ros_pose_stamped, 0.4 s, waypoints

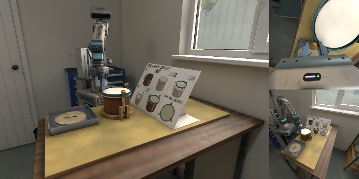R 454 -287 1027, 0 -1 -100, 98 18 0, 34. Base. Camera 1159 -788 1252, -64 72 -27, 75 66 0
pose: {position: {x: 0.4537, y: -0.2872, z: 1.0267}, orientation: {x: 0.641, y: 0.768, z: -0.003, w: 0.005}}
gripper: {position: 0.0344}
base: {forward: 0.0000, left: 0.0000, turn_left: 0.000}

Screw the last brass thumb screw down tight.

pose: {position: {x: 0.4541, y: -0.2849, z: 1.0246}, orientation: {x: 0.206, y: 0.979, z: -0.002, w: 0.001}}
base: {forward: 0.0002, left: 0.0000, turn_left: 0.001}
